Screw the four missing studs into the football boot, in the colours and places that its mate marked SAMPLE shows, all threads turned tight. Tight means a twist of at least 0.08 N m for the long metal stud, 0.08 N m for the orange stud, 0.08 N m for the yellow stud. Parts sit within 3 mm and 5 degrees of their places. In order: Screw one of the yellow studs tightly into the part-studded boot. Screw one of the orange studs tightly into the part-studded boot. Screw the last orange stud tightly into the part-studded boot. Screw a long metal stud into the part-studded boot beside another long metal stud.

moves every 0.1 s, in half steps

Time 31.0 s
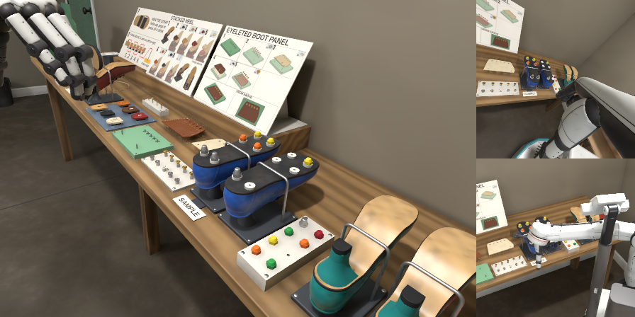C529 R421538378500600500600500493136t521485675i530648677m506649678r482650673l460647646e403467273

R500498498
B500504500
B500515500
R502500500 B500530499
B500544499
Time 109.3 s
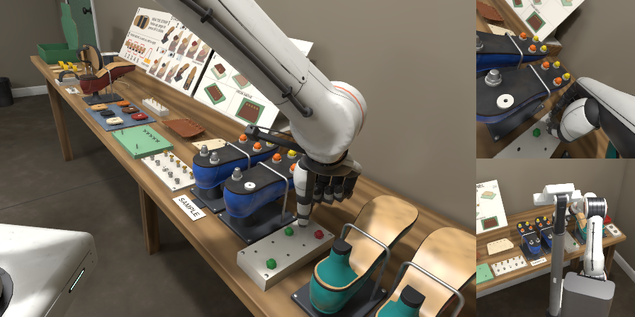C529 R544601378499600500544500590007t521546677i522587678m509562605r486557594l469556585e451479324

hold
hold
R500508498t500503500i500497500
R500516498t500506500i500494500
R500514498
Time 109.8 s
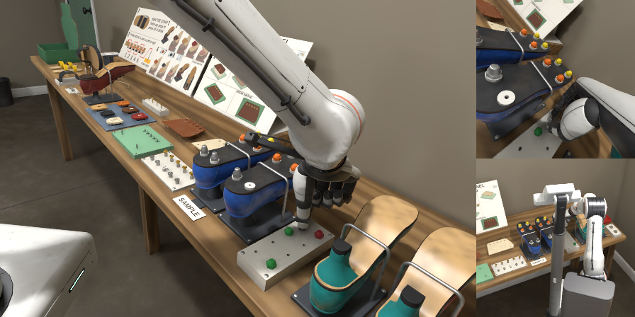C529 R544603378500600500544500590003t521548677i522584678m509562605r486557594l469556585e452480324

Rt500506500i501494500
Rt501504499i501496499
Rt501510496i502490496m500500497r500501497l501500497
Rt502516494i503484494m500499495r500500496
Rt502518494i503483494r500500496l501501496
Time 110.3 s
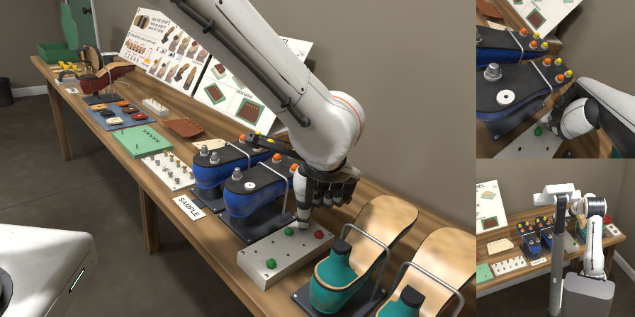C529 R545603378500600500544500590000t522552676i523581678m509561602r486557591l470556582e453480324

R496498498m500500495r500500496l501501496
R496496498m500500495r500500496
R496492498i502483494r500500496l501501497
R498490498m500500496r500501496l500501497
R498490498m500500496r500501496l500501497
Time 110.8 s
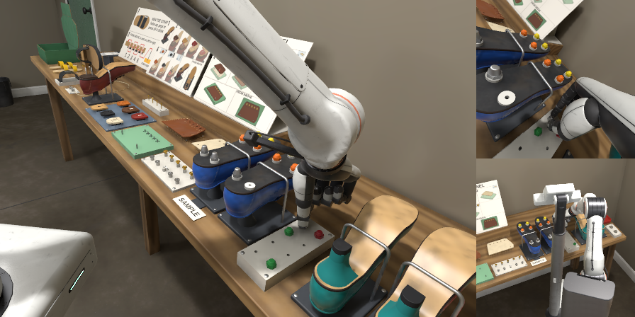C529 R544602378500600500544500590000t522552676i523581678m509561595r486557585l470558577e452480324

R498490498
R498490498m500500496r499501496l500501497
R498484498
R498474498m500501497l500501497
R500450500m500502498r500502498
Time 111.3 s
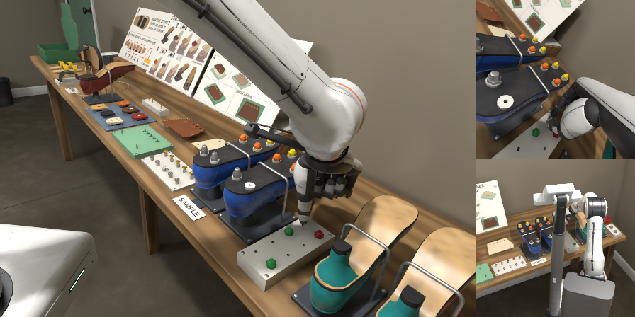C529 R544598377500600500544500590000t522552676i523581678m509562591r486558581l469559573e450478323

R500428500500498500500
R498410498500488500500
R496402498500472502500m500501499r499502499
R484402499500452502500
R466412498500434502500
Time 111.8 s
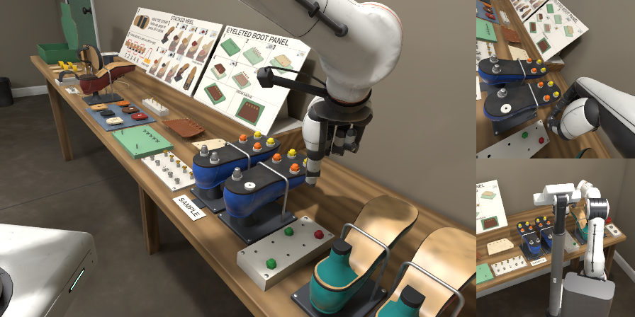C529 R543576378501600500525500597000t521552676i523581678m509564589r485561579l469559572e445476321

R438442499500424502500
R416468500500422504500
R402488501500422506500
R404500501498426506500
R418516500498434506500
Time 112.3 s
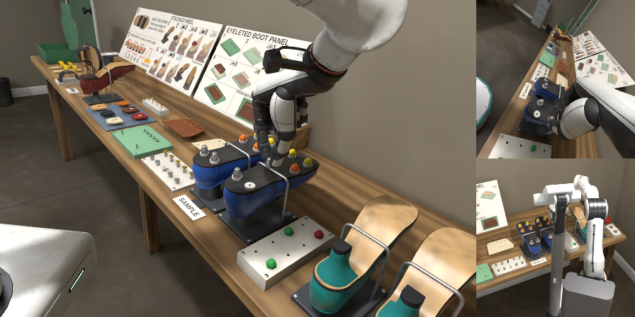C529 R520568378502600500451501587000t521552676i523581678m509565589r485561579l469559572e444475323

R440528499498446506500
R464536498500462506500
R482532499500480506500
R494520500500492504500
hold
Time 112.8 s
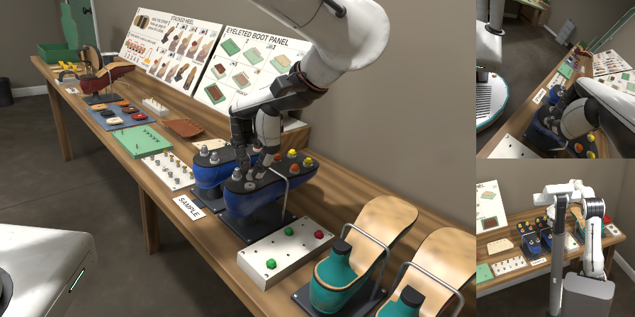C529 R514575378500600500432500573000t521552676i523581678m509565589r485561579l469559572e447477326

hold
R496498498
hold
R498506498
R498512496
R498514496
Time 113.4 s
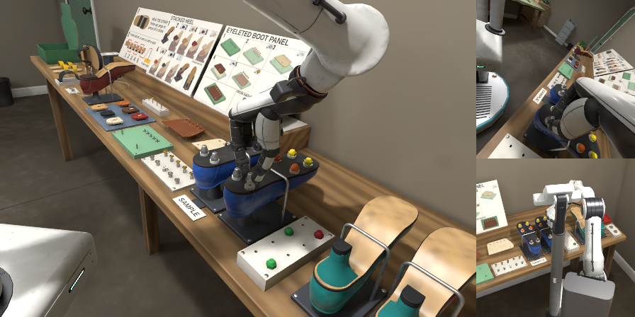C529 R513577378500600500432500573000t521552676i523581678m509565589r485561579l469559572e448478326

R498510498500506500500
R496506498500544500500
R496500498500586500500
R496500496500606498500
R496500498500608496500
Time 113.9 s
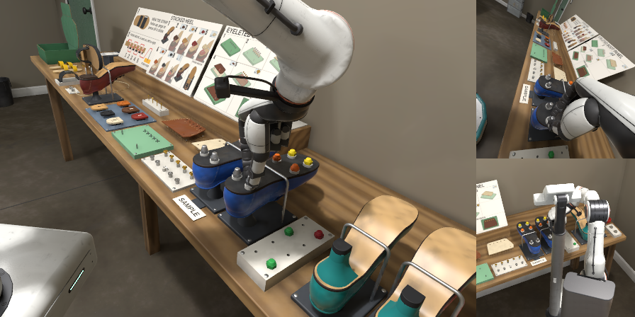C529 R514578378498600499487501599000t520552676i523580678m509565589r485561579l469559572e437472321

R494500498500594496500
R494500498502582496500
R496500498502572496500
R496500498500544496500
R496500500500518496500
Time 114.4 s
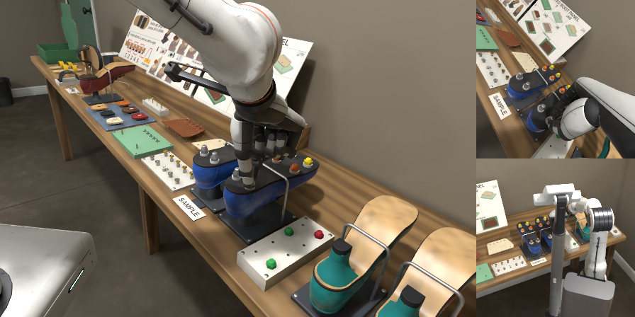C529 R514578378499600500546500589000t520552676i523580678m509564589r485561579l469559572e417467316

R496500500
Rt505517494
Rt504514496i502487496
R496496498t502505499i501495499
R496494496t500499500i500501500
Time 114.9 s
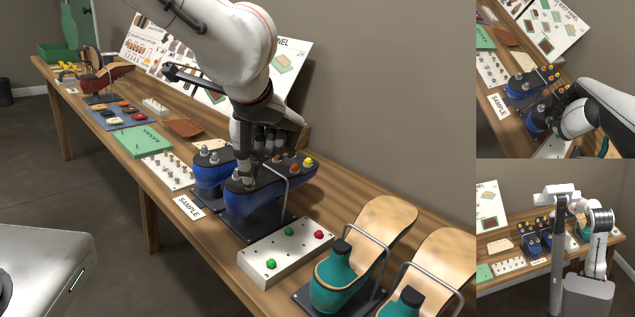C529 R513578378500600500547500588000t520551677i523581679m509564589r485561579l469559572e416467315

hold
Rt500498500i500501499
R498496498t500497500i500501499
Rt500496500i500503499
Ri499503500
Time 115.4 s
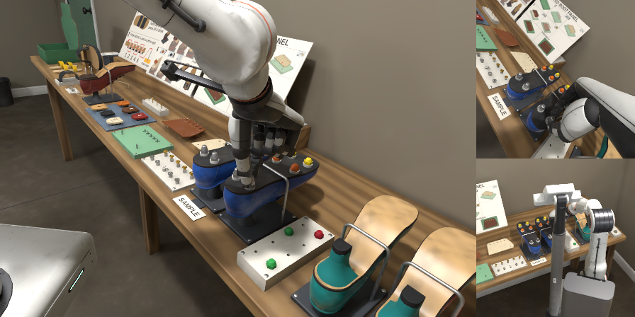C529 R513578378500600500547500588004t519548676i523584678m509564589r485561579l469559572e415467315

R510504498i499502500m500500501r500500501l500500501
R524510501t501500500m500500503r501499502l499499502
R506510510m500498510r501497509l500497508
R469504521500500500500m499498512r501498506l500498505
R456498508t503502500
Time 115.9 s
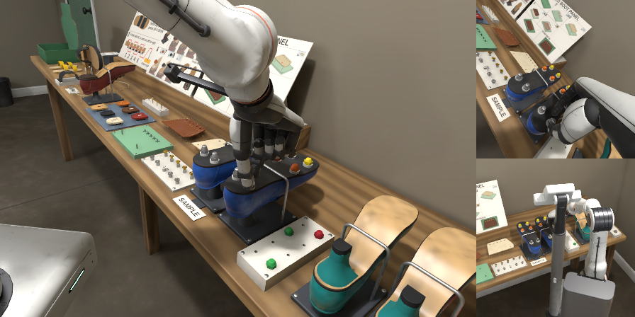C529 R512579380499600500547500588009t518543677i522586678m509562600r486558586l468557578e417467316

R467498484t506504499m499499504r499500503l501500502
R502496468t503502500m500500502
R534498466t501500500m500500503l501500502
R543502484t499500500i500499500r500500503l501500502
R532506510t499500500r500500503l501500502
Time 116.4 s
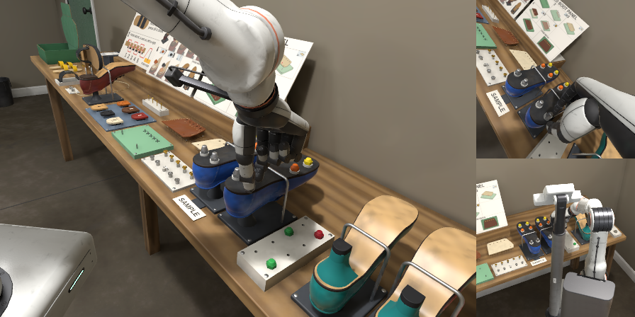C529 R516579376500600500547500588006t522547676i522587678m509562604r486558590l469557581e417467316

R497502528i500497500l501500502
R462500532i500499500r500499502l500500502
R453496512m500500501l500499502
R467496484t505504499i500501500
R502494466t502502500r500500501l501499501
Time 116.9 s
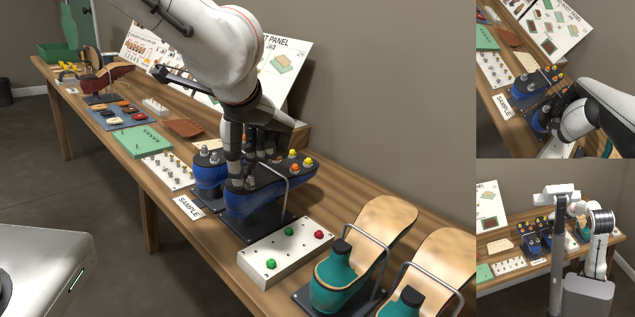C529 R510579378500600500547500588006t522547676i522586678m509562605r486557593l469556584e413467315

R536496466
R545502486t499500500
R532506510i499495499
R497504528i500497499
R463500530i500499500
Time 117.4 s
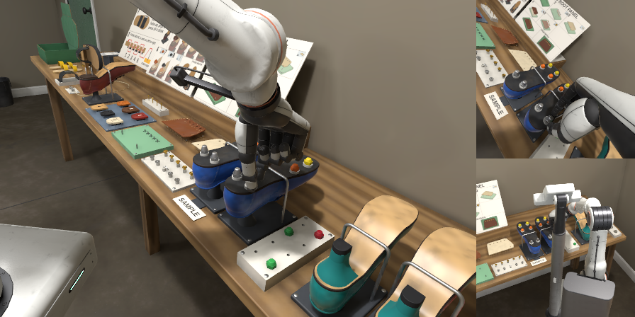C529 R515580379499600500547501588008t518544677i522585678m509562605r486557594l470555584e419468316

R453496512t502501500
R467496484
R502496466
R536496466
R545502486
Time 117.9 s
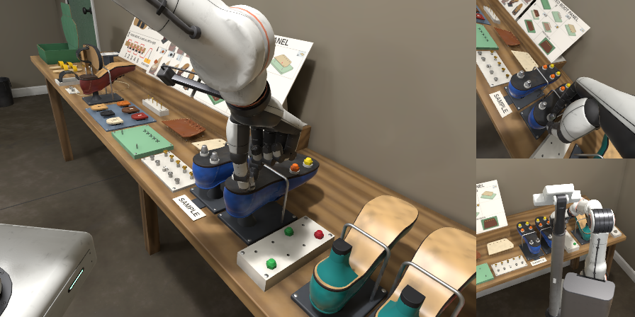C529 R514579375500600501547499588008t521547677i522589679m509562605r486557594l470555584e415467315

R532504510
R497504528i500497499
R463500530i500499500
R453496510
R467496484t504505499i500501500
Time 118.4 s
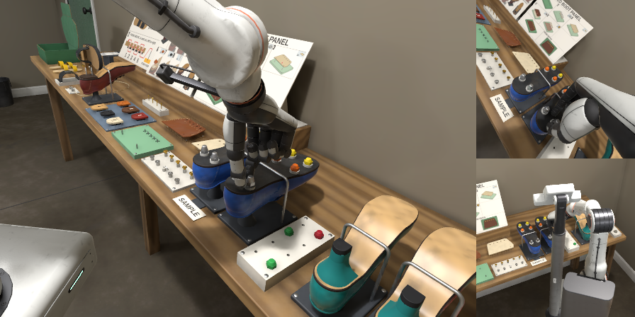C529 R511580380500600500547500588007t521545677i522586678m509562605r486557594l470555584e415467315

R502496468t501502500
R536498466
R545502486
R532504510i500495499
R497504528
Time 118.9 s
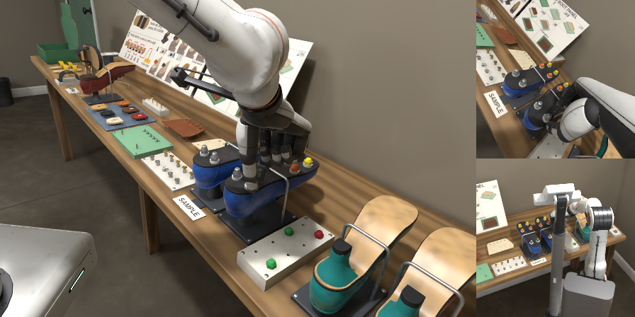C529 R517580377499600500547500588006t522547677i522587678m509562605r486557594l470555584e419468316

R463500530
R453496512
R467496484
R502496466
R536496466
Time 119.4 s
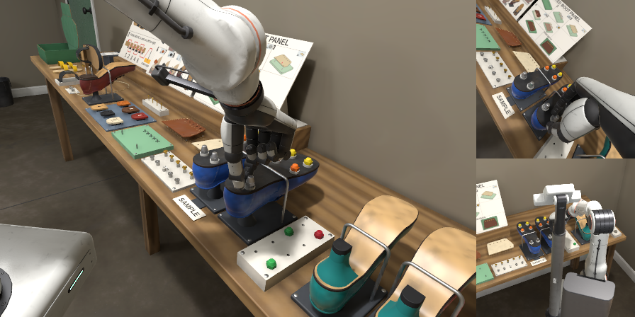C529 R511579376500600501547499588008t521547677i523589679m509562605r486557594l470555584e413467315

R545502486i499499500
R532506510
R497504528i500497499
R463498530i500499500
R453496510
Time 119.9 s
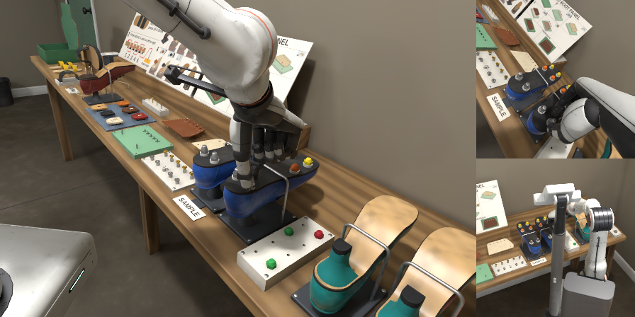C529 R514580380499600500547501588009t518543678i522585678m509562605r486557594l470555584e417467316

R467496484i500501500
R502496468
R536496466
R539500474
R521502483
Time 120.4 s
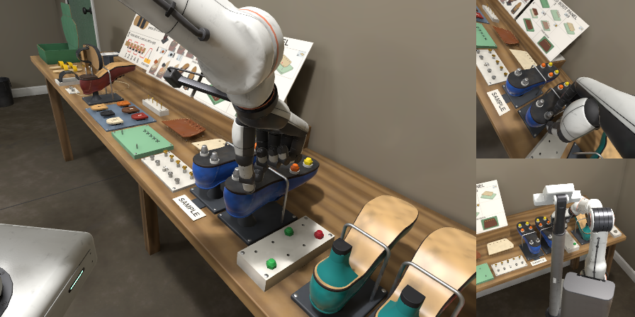C529 R515579375500600501547500588007t521547677i522589679m509562605r486557594l470555584e417467315

Ri500496499
Ri500496500
Ri500496500
R504500510i500496499
R511504525
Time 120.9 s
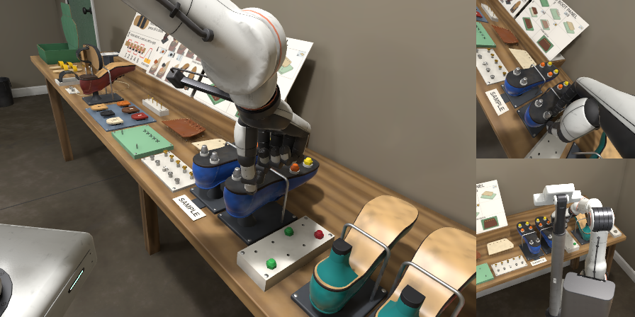C529 R516580376500600500547500588005t521547677i522584678m509562605r486557594l470555584e418467316

R492504534
R465500530i500502500
R455494510
R467496484i500503501
R502496468t502503499
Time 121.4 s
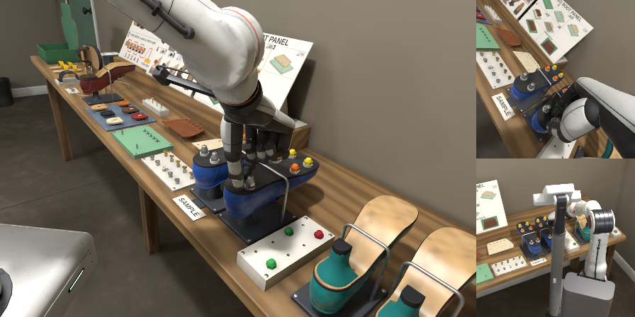C529 R510580378500600500547500588006t521547677i523586678m509562605r486557594l470555584e414467315

R534498466t500501499
R545500484
R534504510i499495498
R497502528
R463500530t500499501i500499500
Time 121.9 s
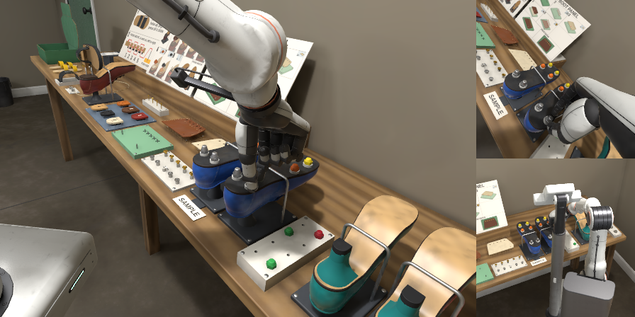C529 R515580379499600500547501588008t518545676i522586678m509562605r486557594l470555584e419468317

R453496510
R467496484t505504500
R502496468
R536498466
R545502486
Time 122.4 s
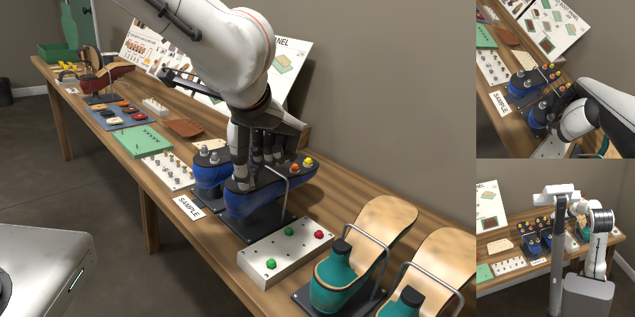C529 R513579376500600501547499588008t522547677i522591679m509562605r486557594l470555584e415467315

R531504512
R497502528
R463500530
R453496512t501501500
R465496484t504505499
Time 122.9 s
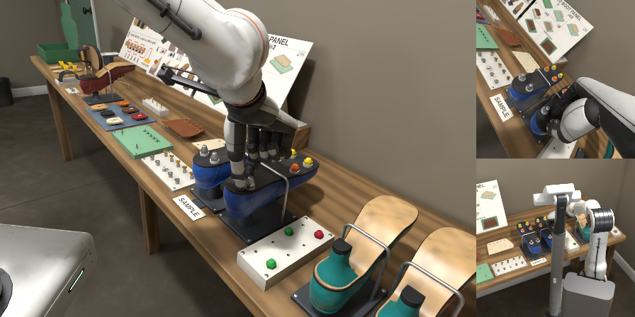C529 R511580380500600500547500588008t520545677i522586678m509562605r486557594l470555584e416467316

R502496466
R536498466
R545500486
R532504510t500499500
R497502528
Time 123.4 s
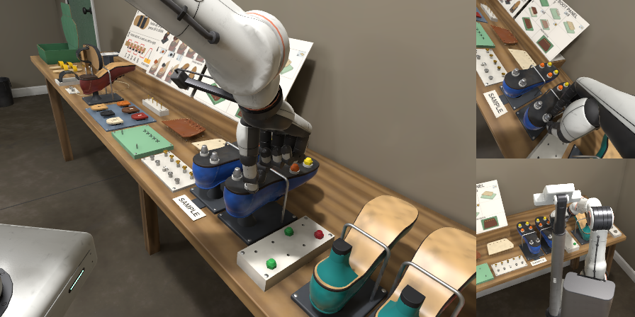C529 R517580377499600500547500588005t522547677i522586678m509562605r486557594l470555584e419468316

R463500530
R453496512
R465496484t504505500
R502496468
R536498466t500501500
